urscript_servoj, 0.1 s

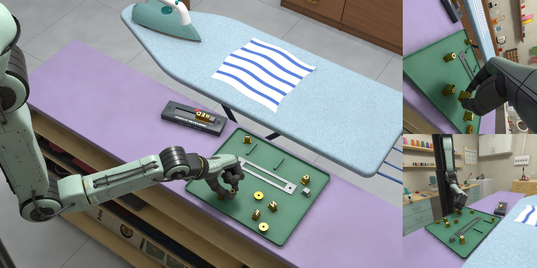R joints 13 -6 104 7 -50 -53, 570 -102 56, 27 -44 -85, 88 47 3, 4, tips 19 38 148, 21 69 150, 8 53 77, -13 50 69. Torso joints 762. Camera 43 -875 1408, 31 57 -76, 87 -49 -1
servoj([0.2189, -0.1109, 1.8217, 0.1207, -0.8697, -0.9244])
rq_move(247)
set_thumb([0.019, 0.038, 0.148])
set_index([0.021, 0.069, 0.150])
set_middle([0.008, 0.053, 0.077])
set_ring([-0.013, 0.050, 0.069])
set_torso([0.762])

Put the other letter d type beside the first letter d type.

servoj([0.2695, -0.0976, 1.8400, 0.2522, -0.9402, -1.0812])
rq_move(255)
set_thumb([0.021, 0.057, 0.142])
set_index([0.024, 0.051, 0.143])
set_middle([0.008, 0.054, 0.076])
set_ring([-0.013, 0.052, 0.068])
